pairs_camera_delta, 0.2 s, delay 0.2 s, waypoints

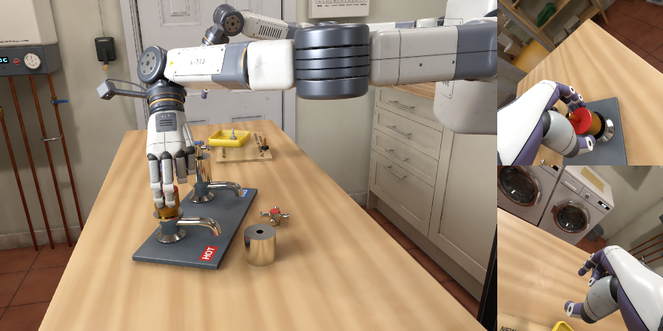R -158 -202 1085, 1 94 33, -100 0 3, 30, tips 15 15 124, 15 78 125, 6 44 74, -10 40 66, -21 39 60. L -142 48 663, 4 94 35, -17 -34 93, 46, tips 15 -16 124, 24 -77 126, 6 -77 125, -10 -41 66, -22 -39 60. Base. Camera 368, -4 -94 -35

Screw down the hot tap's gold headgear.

R: position x=+0 y=+1 z=+0 rotation rx=+0.0 ry=-0.2 rz=-0.1 thumb thumb_x=+0 thumb_y=+0 thumb_z=+0 index index_x=+0 index_y=+1 index_z=+0 middle middle_x=+0 middle_y=+0 middle_z=+0 ring ring_x=+0 ring_y=+0 ring_z=+0 little little_x=+0 little_y=+0 little_z=-1 | L: position x=+0 y=+0 z=+0 rotation rx=+0.1 ry=+1.4 rz=+0.4 grip=-11 thumb thumb_x=+0 thumb_y=-5 thumb_z=+0 index index_x=+0 index_y=+6 index_z=+0 middle middle_x=+0 middle_y=+5 middle_z=+0 ring ring_x=+0 ring_y=+0 ring_z=+0 little little_x=+0 little_y=+0 little_z=-1 | base forward=+0 left=+0 turn_left=+0.0
